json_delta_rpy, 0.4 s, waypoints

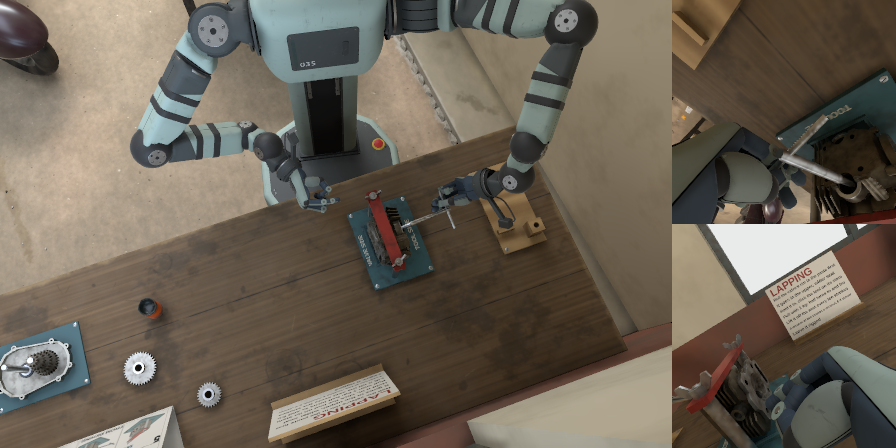R 378 -15 101, 28 94 -17, 96 -29 -1, 0, tips 17 37 67, 15 40 104, 5 37 62, -8 34 55. L 435 198 133, 18 -94 -29, 49 -17 85, 0, tips 12 -51 97, 19 -36 103, 4 -25 95, -9 -37 47. Base. Camera 834 -45 1335, -31 2 -95, 13 99 -2

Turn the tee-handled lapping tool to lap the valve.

{"right": {"position": {"x": 0.1, "y": 1.8, "z": 0.0}, "rotation": {"roll": -0.7, "pitch": 0.0, "yaw": 0.2}, "thumb": {"thumb_x": 0.3, "thumb_y": -0.2, "thumb_z": 0.2}, "index": {"index_x": 0.2, "index_y": -0.6, "index_z": -0.2}, "middle": {"middle_x": 0.0, "middle_y": 0.0, "middle_z": -0.1}, "ring": {"ring_x": 0.0, "ring_y": 0.0, "ring_z": -0.1}}, "left": {"position": {"x": 10.5, "y": 4.8, "z": 6.4}, "rotation": {"roll": -2.8, "pitch": 50.7, "yaw": 15.8}, "thumb": {"thumb_x": 7.1, "thumb_y": -20.4, "thumb_z": -15.2}, "index": {"index_x": -5.0, "index_y": 15.2, "index_z": -9.9}, "middle": {"middle_x": -0.9, "middle_y": 2.1, "middle_z": -2.4}, "ring": {"ring_x": 0.1, "ring_y": 0.6, "ring_z": 0.0}}, "base": {"forward": 0.0, "left": -0.2, "turn_left": -0.1}}
